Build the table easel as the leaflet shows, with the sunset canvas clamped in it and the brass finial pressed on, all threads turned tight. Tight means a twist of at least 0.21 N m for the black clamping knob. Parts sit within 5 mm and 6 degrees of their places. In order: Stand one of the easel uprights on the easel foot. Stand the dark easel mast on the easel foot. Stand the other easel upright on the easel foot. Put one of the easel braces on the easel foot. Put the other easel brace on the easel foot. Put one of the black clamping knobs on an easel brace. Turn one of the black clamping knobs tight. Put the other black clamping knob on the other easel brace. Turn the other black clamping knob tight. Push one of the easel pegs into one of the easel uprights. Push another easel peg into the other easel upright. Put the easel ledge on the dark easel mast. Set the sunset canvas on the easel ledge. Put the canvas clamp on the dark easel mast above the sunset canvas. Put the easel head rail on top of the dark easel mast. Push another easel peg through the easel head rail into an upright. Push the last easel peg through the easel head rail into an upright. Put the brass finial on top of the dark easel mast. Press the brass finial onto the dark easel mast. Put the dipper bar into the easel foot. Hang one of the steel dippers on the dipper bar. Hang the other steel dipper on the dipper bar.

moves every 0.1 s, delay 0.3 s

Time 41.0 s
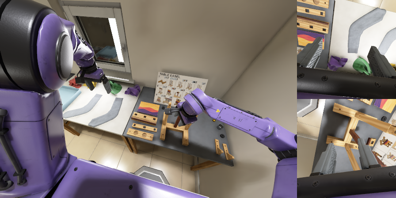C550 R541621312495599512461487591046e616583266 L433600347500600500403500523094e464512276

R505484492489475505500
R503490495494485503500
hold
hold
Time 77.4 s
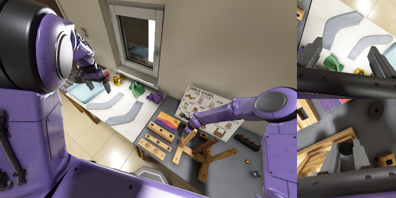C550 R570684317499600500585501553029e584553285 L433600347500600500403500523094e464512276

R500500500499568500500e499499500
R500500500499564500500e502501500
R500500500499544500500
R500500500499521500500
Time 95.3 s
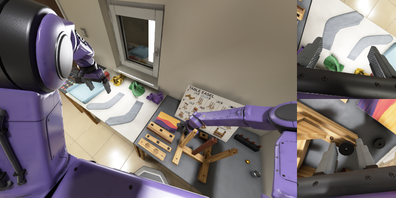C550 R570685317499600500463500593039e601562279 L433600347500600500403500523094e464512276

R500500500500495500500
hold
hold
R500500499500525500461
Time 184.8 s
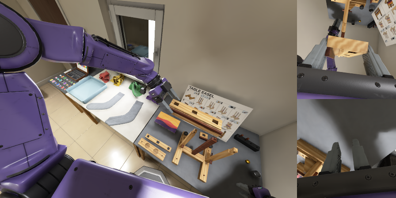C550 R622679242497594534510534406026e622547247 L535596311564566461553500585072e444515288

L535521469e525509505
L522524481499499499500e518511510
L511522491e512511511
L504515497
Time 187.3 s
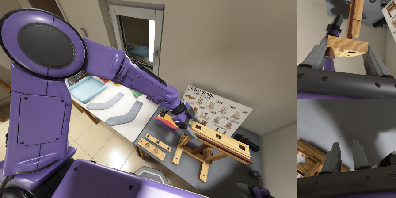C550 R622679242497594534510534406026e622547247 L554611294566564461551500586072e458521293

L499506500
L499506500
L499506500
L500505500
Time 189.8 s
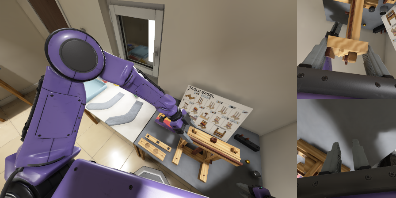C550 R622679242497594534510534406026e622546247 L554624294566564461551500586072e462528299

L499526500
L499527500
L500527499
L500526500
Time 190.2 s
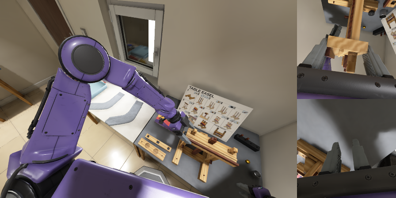C550 R622679242497594534510534406026e621546247 L554632294566564461551500586072e463533303

L499526500
L499526500
L499526500
L499526499
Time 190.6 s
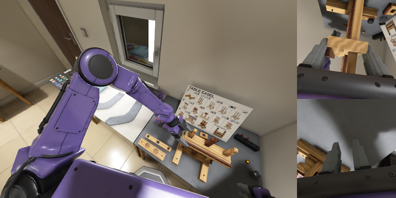C550 R622679242497594534510534406026e621546247 L554643294566564461551500586072e465542308

L499527500
L500527500e507522506
L500526500e506521505
L500526499e506521504
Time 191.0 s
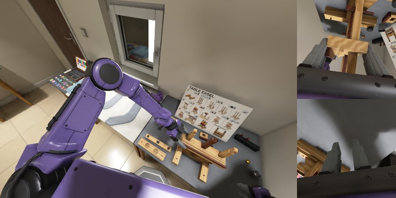C550 R622679242497594534510534406026e621546247 L554652293566564461551500586072e466551312

L499526500e503524505
L499523500e503522504
L499517500e500518504
L500510500e498511503
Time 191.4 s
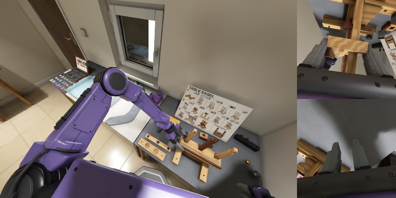C550 R622679242497594534510534406026e621547247 L554663293566564461551500586072e468559313

Le498506502
hold
hold
hold
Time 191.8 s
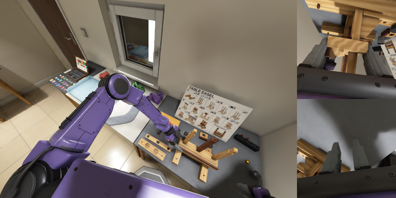C550 R622679242497594534510534406026e622547247 L554668293566564461551500586072e469564314

R500497517508496502500 L500500500500500501522
R499494535517491505500 L498498501
R496487551527485510500e511507479 L490490506500500500500
R491480555532481514500e512510479 L478481512500500500500
R483471552533477517500 L462476524500499504500
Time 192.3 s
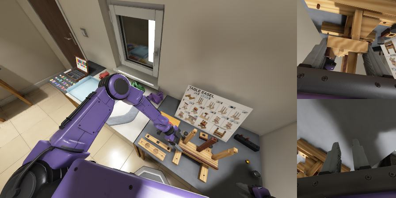C550 R622679245494592539512539409026e623547244 L554668293566565461551500586091e470563314

R477463545532473518500 L449476533500497508500
R473456538530469517500 L441483540501495513500
R473452535528466515500 L437490542502493517500
R472448533527464511500e501503500 L435496545502491520500e502464481
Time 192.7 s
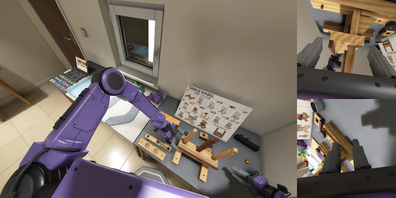C550 R618671265467568565521573435026e627551237 L545661300564567462550501587094e462552314

R473446532527463508500e499499505 L435498546503491520500e507470481
R472444529526462506500e497496508 L434501547503490520500e510479484
R472443527526462504500e496495509 L433505547504490520500e510488488
R471444524526462502500e494492511 L433510547505489520500e511497494
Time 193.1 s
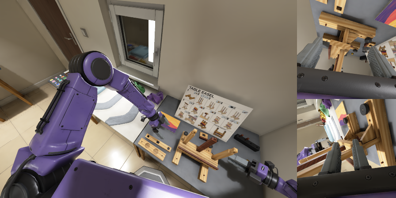C550 R608653278429535561526594476026e628552236 L522657315552580470540509591094e460539308

R471445522527462500500e492491514 L435516546505489519500e512506499
R471447520527462500500e490490517 L436521545506489518500e512514505
R472449517526462499500 L437526545506489518500e511522509
R473452513525462498500 L437528544507489517500e509527512
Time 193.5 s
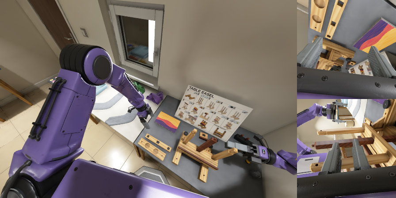C550 R597632288405517528523595521026e625549240 L498659333535592480525512596094e463536305

R475456510525462497500 L438530544507489517500
R477459508525462496500 L440530542508490516500
R480462507524462495500 L445530538508491514500
R483464507524462493500 L460531527506493511500
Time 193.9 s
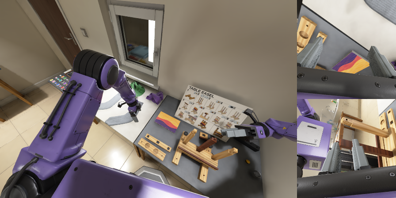C550 R586612294404519479502578562026e620544247 L472670351514599491506508599094e466545309

R484465508523462492500 L475532517504496507500
R486465509524462490500 L489523508
R488465511524463489500 L496511503
R488464513524464488500
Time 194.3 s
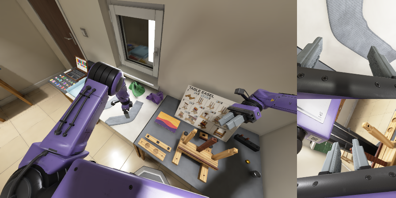C550 R580600297422535448476560577026e611536254 L457680361501600498497502600094e465558314

R488462515524464488500
R486460518526465488500
R484457521527465488500e475478492
R481453523529466491500e482482489
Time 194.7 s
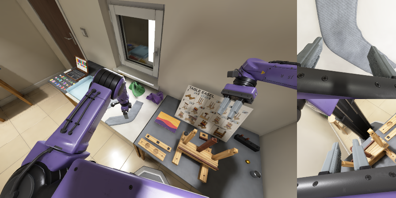C550 R576586301459563434447541574026e598526257 L455684362500600500496500600094e465561315

R479450524530467493500e488486487
R477448523531468498500e496490486
R476447523531468501500e503494487
R476446522532468505500e510499488
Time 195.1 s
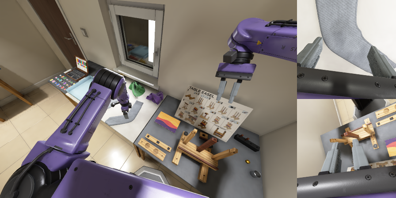C550 R570570309496587452421527555026e590518253 L455684362500600500496500600094e466561315

R477446521532469506500e514502490
R479446519531471506500e515504491
R482448516529474505500e513504494
R486455512524478503500e510503495
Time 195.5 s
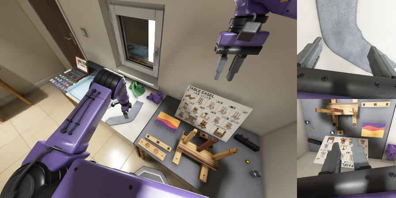C550 R560550318506599492404508526026e593517249 L455684362500600500496500600094e465561315

R489464508519483501500e507502496
R494478504511490500500e504501498
R497491502505496500500
hold
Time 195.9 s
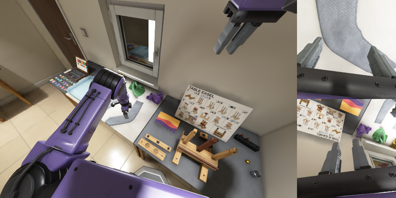C550 R554531323498596527400500494026e596518247 L455684362499600500496500600094e465560315

hold
hold
R500500499
hold
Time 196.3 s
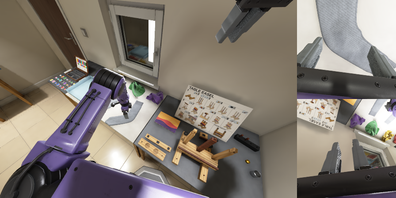C550 R553528324496594534401500488026e597518247 L455684362500600500496500600094e465561315

hold
R500500499
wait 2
B499500497
B498500488
B496500474
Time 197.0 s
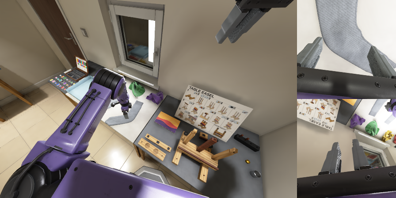C550 R553528324496594534401500488026e597518246 L455684362500600500496500600094e465561315

B495500460
R503500498 L502499499 B493500448
B491501439
R502500498 L502499500 B489501431
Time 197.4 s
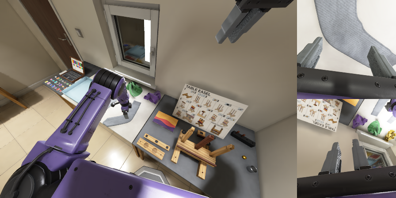C550 R553528324496594534401500488026e597518246 L455684362500600500496500600094e466561315

B489501426
B489501424
R500499499500501500500 B489501424
B489501426
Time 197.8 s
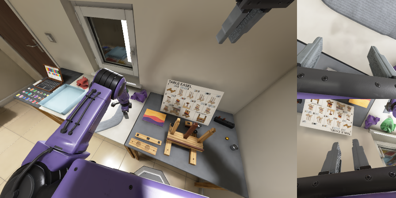C550 R553528324496594534401500488026e597519246 L455684362500600500496500600094e465561315

B489501430
B490501437
B492500447
R498500500 B494500459
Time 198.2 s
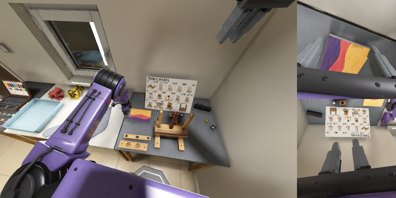C550 R553528324496594534401500489026e597518246 L455684362499600500496500600094e465561315

L499501500 B496500471
L498501500 B498500484
R497500502500499500500 L498501500
R498500502
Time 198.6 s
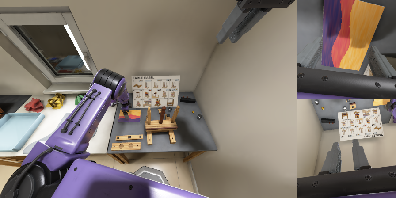C550 R553528324496594534401500489026e597518246 L455684363499600500496500600094e465561315

hold
hold
hold
L500508499
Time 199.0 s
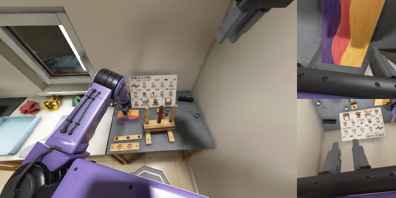C550 R553528324496594534401500488026e597518246 L455684362500600500496500600094e465561315

L498517499
L497525499500499500500
L497527500
L499523500
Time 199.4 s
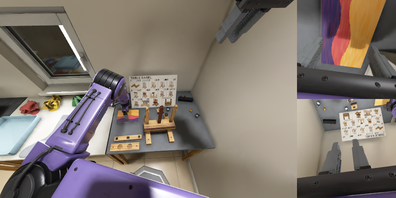C550 R553528324496594534401500488026e597518247 L455687362499600500496500600094e465563316

L499517499
L500509499
hold
L500505496500508500500
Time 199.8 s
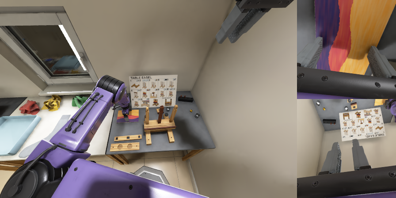C550 R553528324496594534401500488026e597518246 L454695362499600500495500600093e463570317

L500505494500517500500
L500505490500526500500
L501505489500530500500
L500505489500533500500e495496501
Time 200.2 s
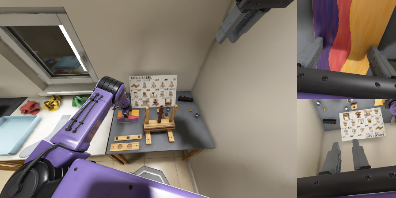C550 R553528324496594534401500488026e597518247 L454695362500600500504500600093e462570318

L500505489500534500500
L501505488500534500500
L501505489500534500500
L501505488500534500500
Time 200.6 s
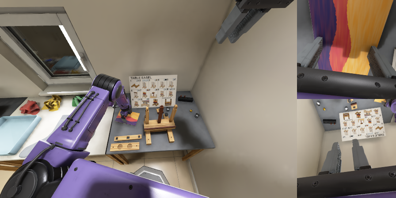C550 R553528324496594534401500488026e597519247 L454695358500600500543500590093e460567318

L502505489500534500500
L505505490500533500500
L509505494500532500500
L513505496500527500500
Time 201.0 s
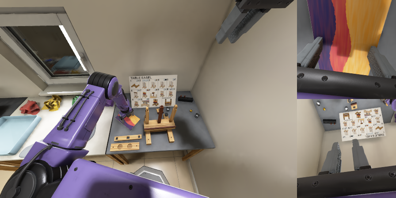C550 R553528324496594534401500488026e597519247 L455695354500600500577500564093e457565319

L514504499500520500500
L510501499500512500500
L505498500
L501497500
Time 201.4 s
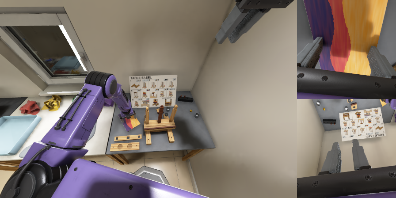C550 R553528324496594534401500488026e597519247 L459695353500600500594500534094e457564319

hold
hold
hold
hold
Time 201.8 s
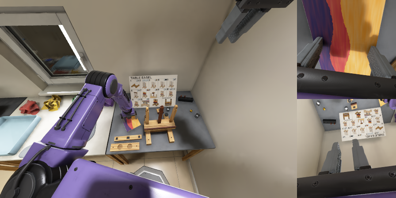C550 R553528324496594534401500488026e597518246 L460695352500600500596500530094e457563318

L500484500500500500476
L500466500
L501445500
L501436499
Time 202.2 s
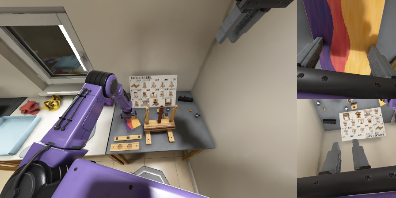C550 R553528324496594534401500488026e597518246 L460693352500600500596500530079e457562318

L500437499
L500447499
L499468500
L500486501
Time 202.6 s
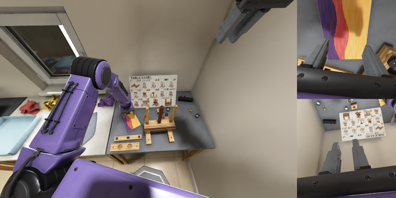C550 R553528324496594534401500488026e597518246 L460672352500600501596500530070e456543312

hold
L500500500
hold
hold
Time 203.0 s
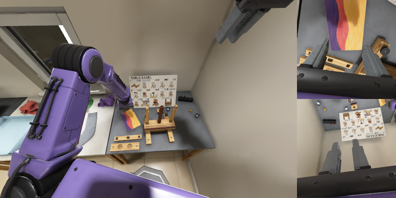C550 R553528324496594534401500488026e597518246 L460663352500600500596500530070e455537308

L501501500499499500500
L504503500498497499500
L509506500497493498500
L514509499496489497500e494510507
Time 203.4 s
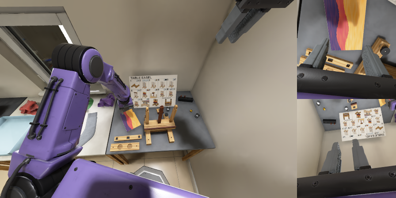C550 R553528324496594534401500488026e597518246 L461664352500600500595500530070e455537308

L519511499495485496500e488514510
L521513500493482496500e483518513
L521514502492478496500e482522514
L519514504491474497500e480525514
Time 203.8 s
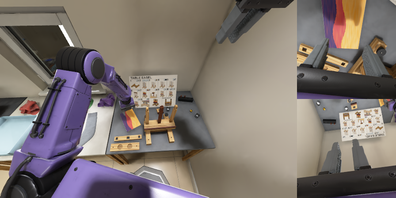C550 R553528324496594534401500488026e597518246 L465666352503600495591499541070e453540311

L516514507491470498500e477528514
L512513511491467500500e475530513
L505512514491465501500e474531511
L497512516491462503500e475532509
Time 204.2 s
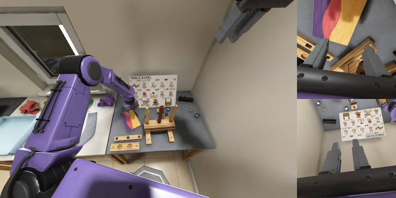C550 R553528324496594534401500488026e597518246 L472671353510599486573502568070e446549316

L488512519492461505500e472532506
L480512520493460507500e474530504
L473512521494461508500e474530502
L469511519494462508500e476526499
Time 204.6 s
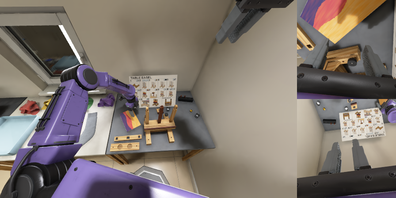C550 R553528324496594534401500488026e597518246 L472676359515597481534513593070e437561319

L466510517495465508500e479524499
L465509514496468508500e481520498
L467507511497473508500e483516498
L472506508497478507500e488514497
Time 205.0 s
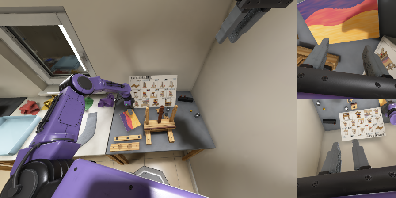C550 R553527324496594534401500488026e597518246 L461680366514597480485522596070e428571319

L480504505498485505500e492509498
L488503503499491503500e495505498
hold
hold
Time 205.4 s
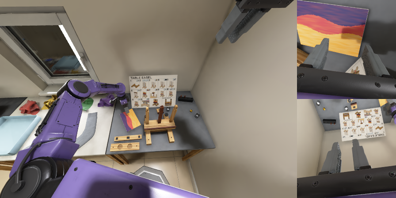C550 R553528324496594534401500488026e597518246 L450683370512597480455523586070e423577318

hold
hold
R490512500494496505524
R479524500487491510500
R468537499479485517500 L500500500
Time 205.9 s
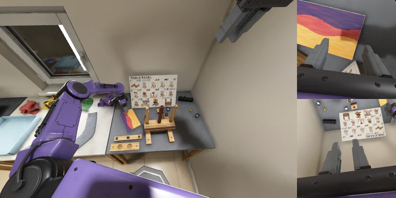C550 R553527324496594534401500488026e597518246 L449683370511597480452523585070e422577318

R462541497475482521500
R461540494472480525500e503528537
R464535490472480528500
R468528488472481530500
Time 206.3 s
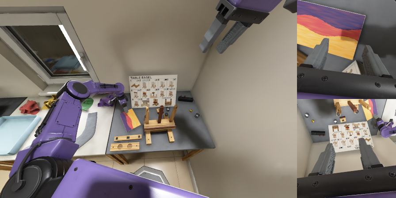C550 R543539323475596510406478475050e597523254 L449683370511597480452523585070e422577318

R471522488472483531500
R472517489472486532500
R472513492472490533500e504544527
R469509495471495533500e504547525
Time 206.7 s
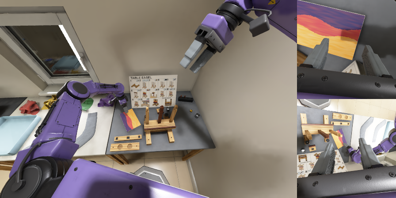C550 R530550319445577468428437470050e598535267 L449683370511597480452523585070e422577318

R466507498470499532500
R458507504469505529500
R449509511468511525500
R442517518471517518500
